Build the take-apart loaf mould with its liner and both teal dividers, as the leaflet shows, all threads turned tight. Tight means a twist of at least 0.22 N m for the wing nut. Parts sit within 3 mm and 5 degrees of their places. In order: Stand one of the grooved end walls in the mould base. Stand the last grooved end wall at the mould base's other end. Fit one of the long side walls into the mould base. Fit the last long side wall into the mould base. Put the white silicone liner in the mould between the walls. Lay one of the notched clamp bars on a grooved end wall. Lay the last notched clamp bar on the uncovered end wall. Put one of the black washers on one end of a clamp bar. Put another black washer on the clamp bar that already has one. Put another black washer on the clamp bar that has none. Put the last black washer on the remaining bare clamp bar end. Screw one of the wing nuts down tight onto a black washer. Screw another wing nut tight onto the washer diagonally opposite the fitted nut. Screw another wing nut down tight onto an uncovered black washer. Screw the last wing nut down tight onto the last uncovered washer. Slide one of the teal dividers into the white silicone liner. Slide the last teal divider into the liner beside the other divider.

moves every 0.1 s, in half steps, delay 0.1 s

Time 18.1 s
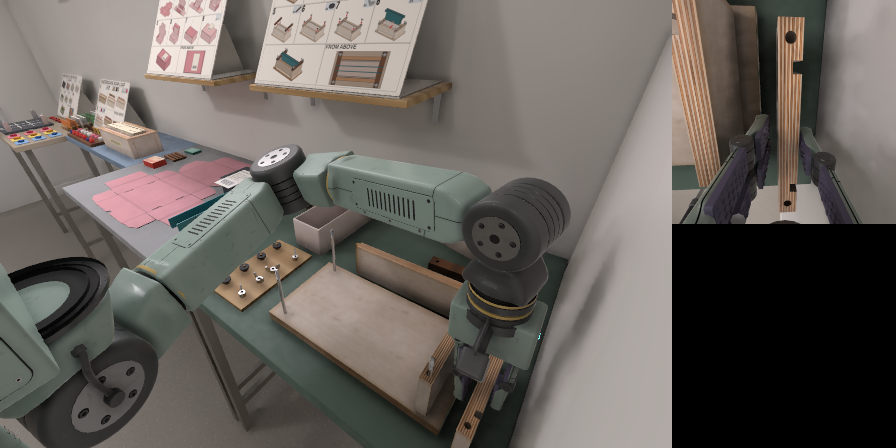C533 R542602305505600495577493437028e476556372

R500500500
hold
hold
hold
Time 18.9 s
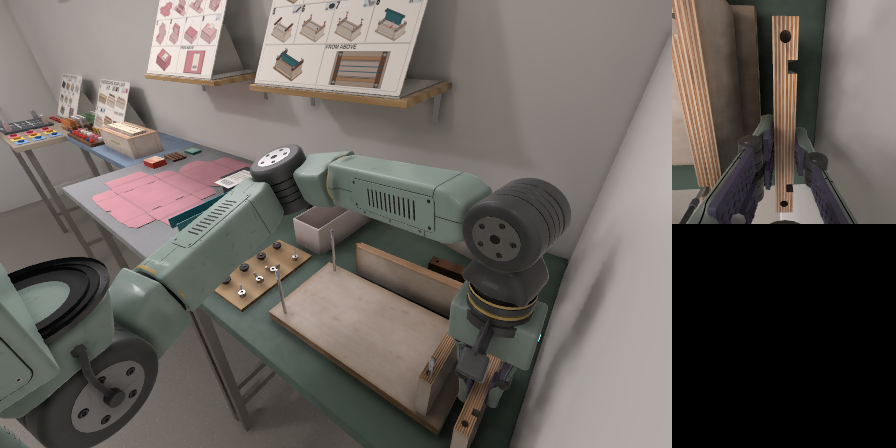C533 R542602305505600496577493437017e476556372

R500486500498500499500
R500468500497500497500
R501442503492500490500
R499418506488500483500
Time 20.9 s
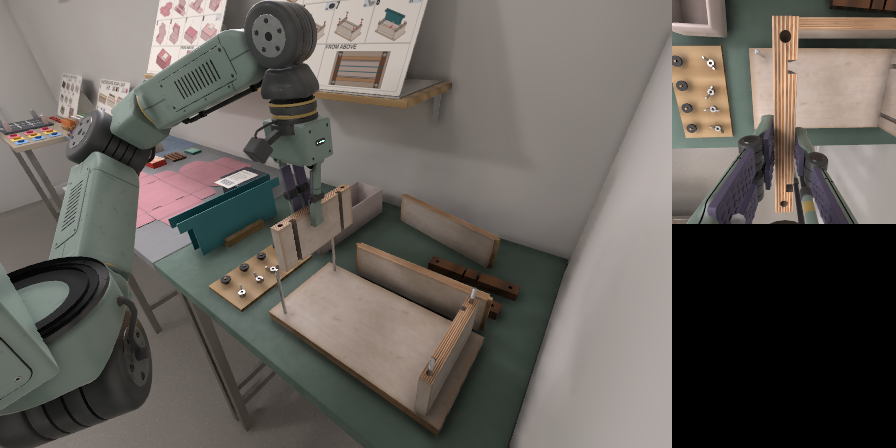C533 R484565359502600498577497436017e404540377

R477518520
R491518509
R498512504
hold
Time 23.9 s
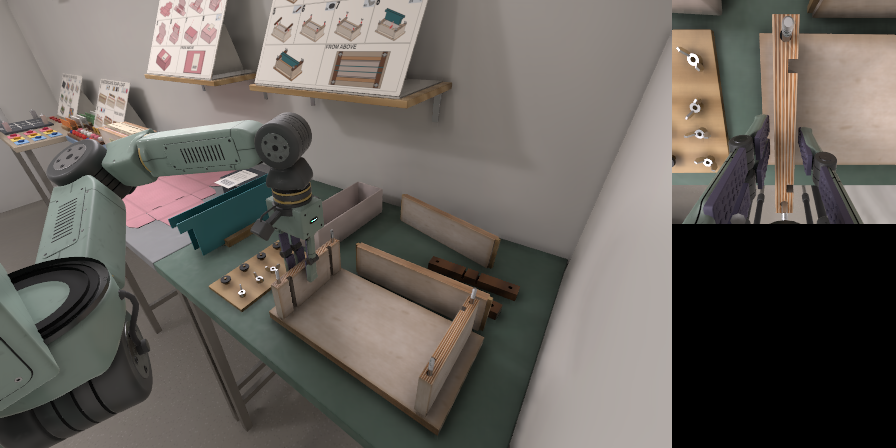C533 R480598363501600499577499437031e391551377

hold
R500486500
R500468500
R500446500
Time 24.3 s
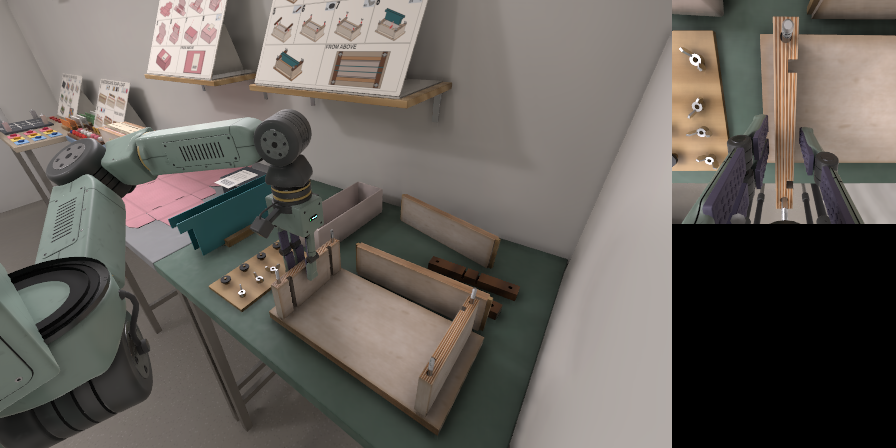C533 R480596363501600499577499437031e391551377

R500432500
R504436500499496502500
R513450501499490502505
R531468505499476502500
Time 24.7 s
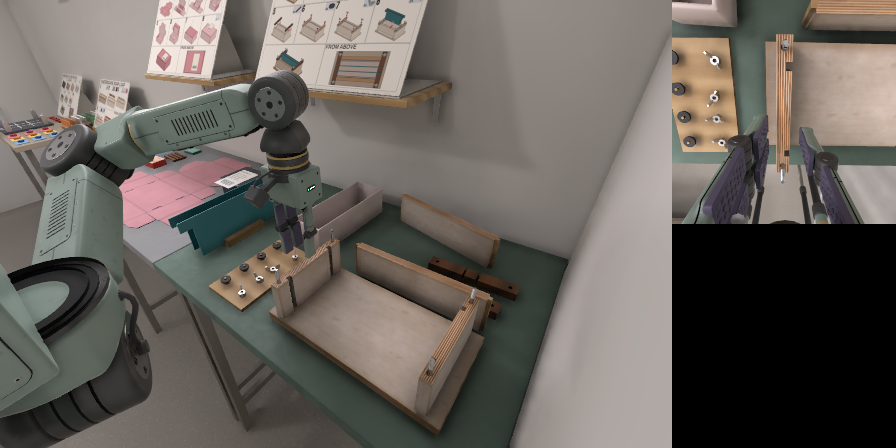C533 R480582363500600499579499439031e393545376

R553480509499458502500e545450494
R581488511500438500500e574462506
R602494512502422501500e598480517
R617500515500412500500e613490517
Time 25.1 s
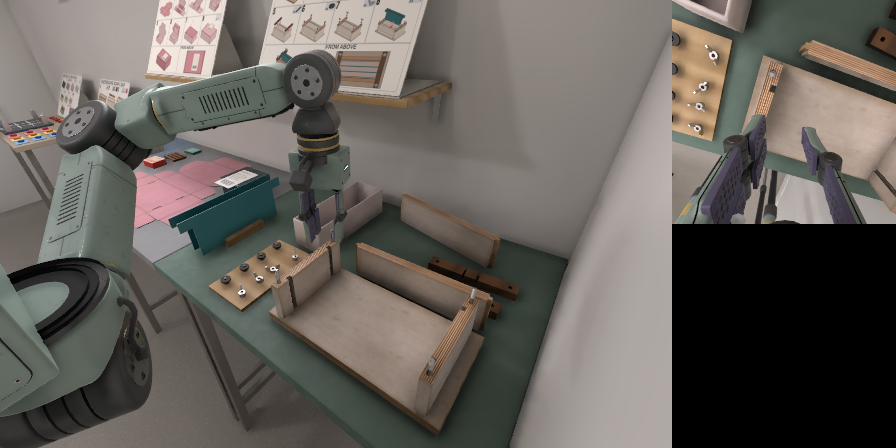C533 R494578365500600499596500472036e404536376

R626502514501406498500e622504517
R617506510503412499500e611504508
R603514506503420499500e599514504
R584526499503430497500e579518501
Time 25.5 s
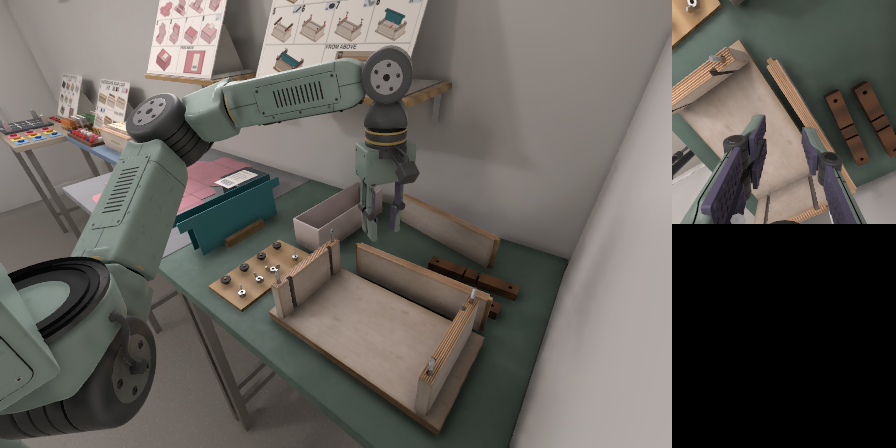C533 R520579368499600499592501538036e430536379

R563538492503442497500
R538540480501454498500
R522540473501462498500e521516503
R508532477501478498500e511526510
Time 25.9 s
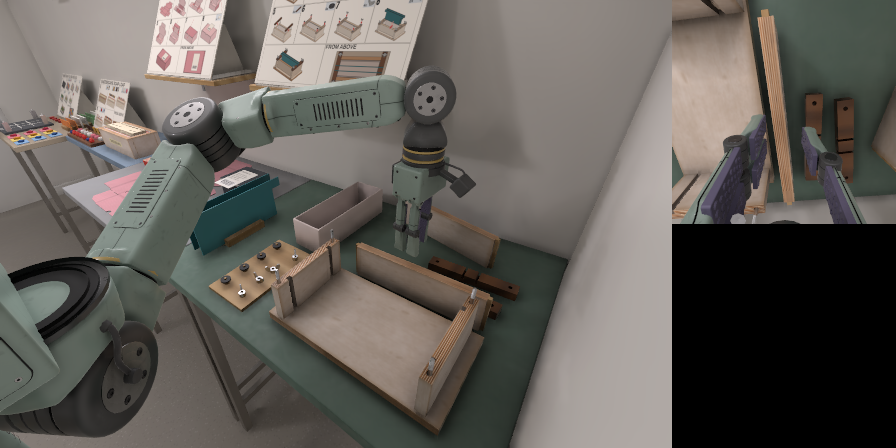C533 R532586365499600499569501572036e443538378

R504524486501490498500e507524510
R500512496500496500500e502514505
R499504497
hold
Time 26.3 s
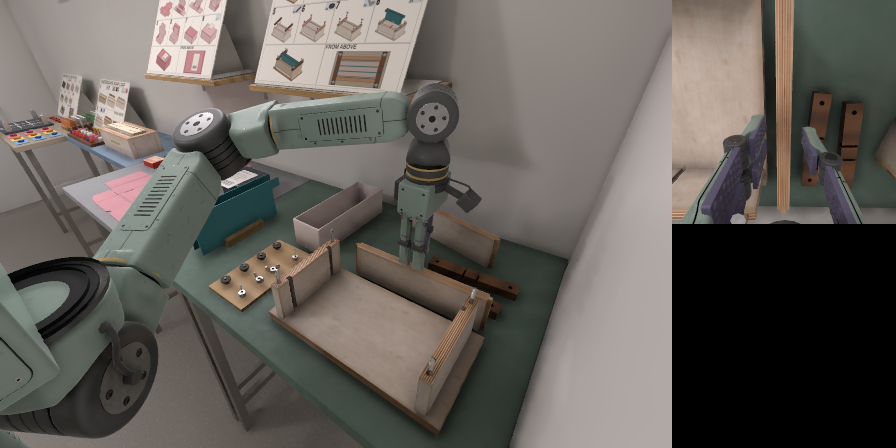C533 R533591362500600500563500578036e445542380

hold
R500514500
R500530500501500498500
R500544500
R500548500
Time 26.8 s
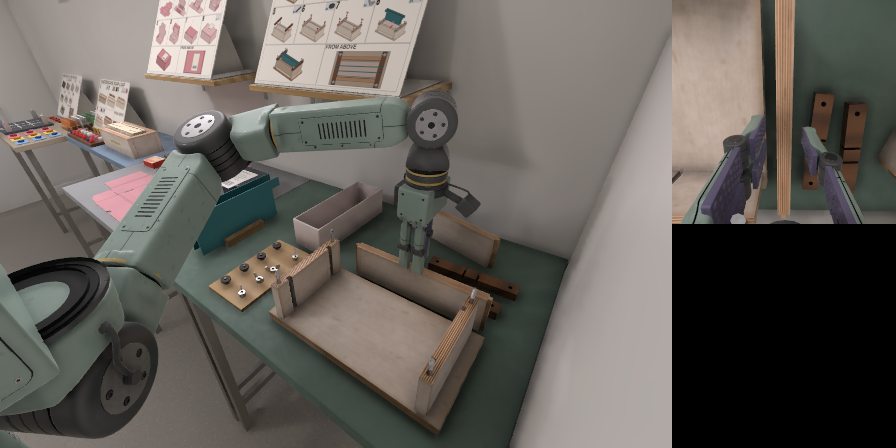C533 R533594362500600500563500578036e445544381

R500540500
R500524500
R500512500
hold
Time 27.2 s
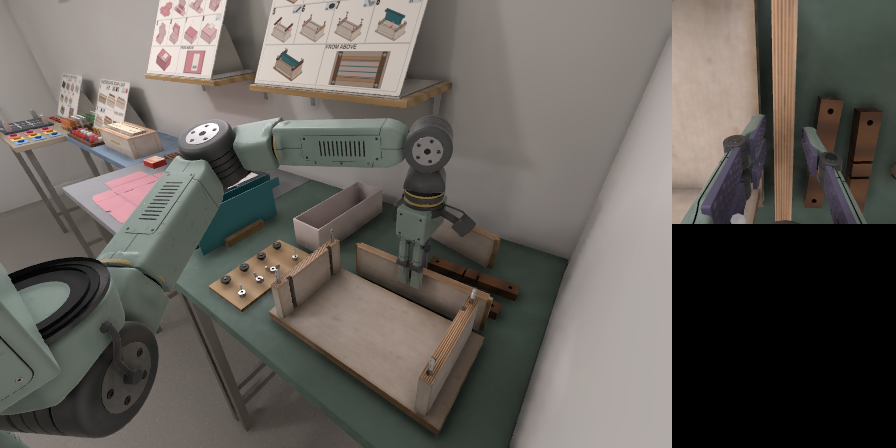C533 R533602362500600500563500578036e445547382

hold
R500498500500500500464
hold
R500500500
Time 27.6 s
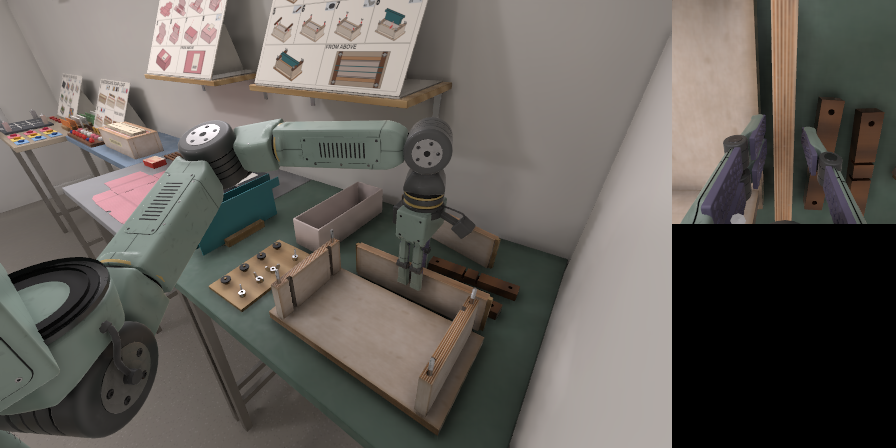C533 R533602362500600500563500578034e445548382

hold
hold
hold
hold
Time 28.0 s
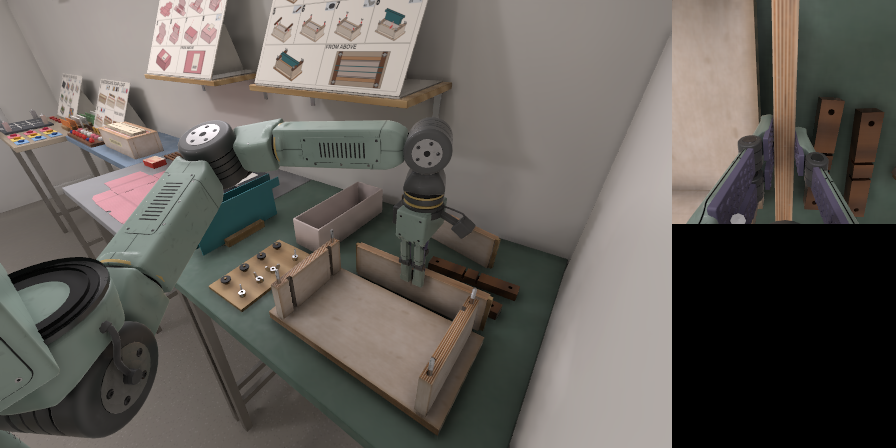C533 R533602362500600500563500578017e445548382

hold
hold
hold
R502488501
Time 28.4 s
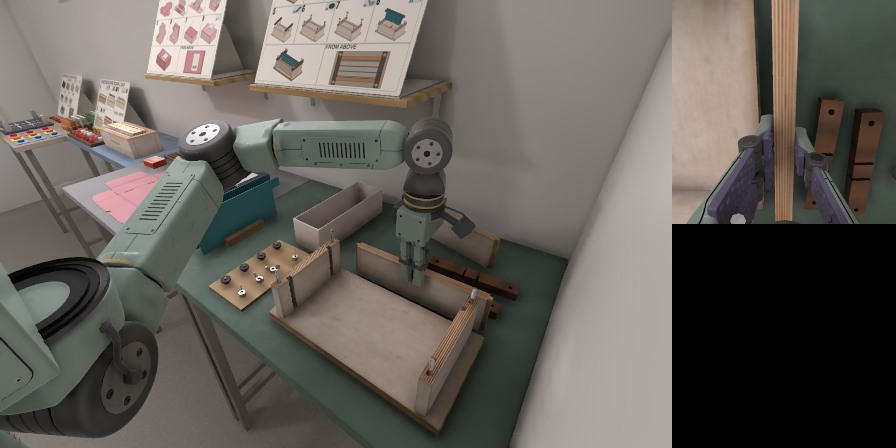C533 R533602362500600500563500578017e445548382

R503472503
R505452509501502498500
R505434513503502497500
R496422505506500496500
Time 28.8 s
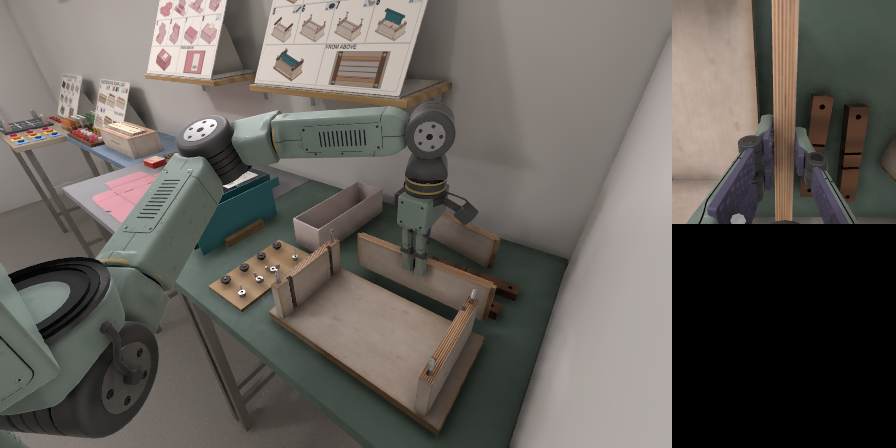C533 R534595364501600501563499577017e445545381

R484416492506500496500
R474408484507500494500
R470406479507500494500
R468422474506502496500e482484496
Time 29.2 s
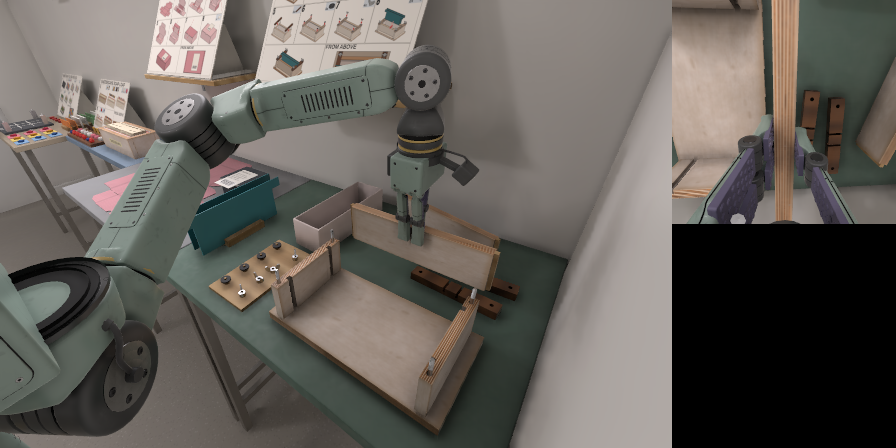C533 R530576362505600506563492577017e441536378

R463444470503500497500e489504504
R456468457497500501500e477500502
R443482443494500504500
R429490430491500505500
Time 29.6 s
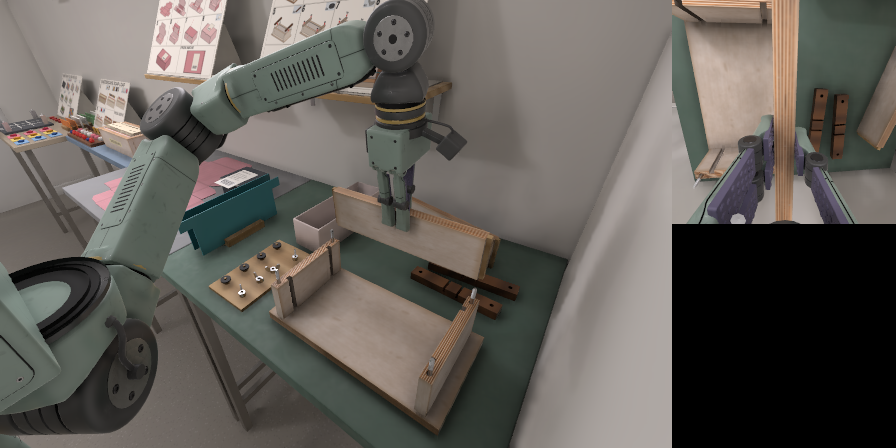C533 R521565353507600507564491577017e437534377

R422496422489500504500
R429502430491500505500
R441504442491500505500
R458510456491500505500
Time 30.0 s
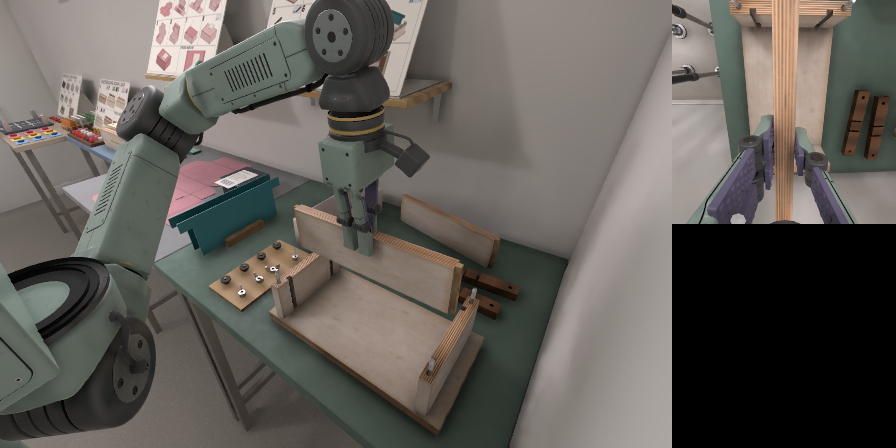C533 R505564338505600501564496577017e428532377

R473518472
R487530485
R495542496
R500536500
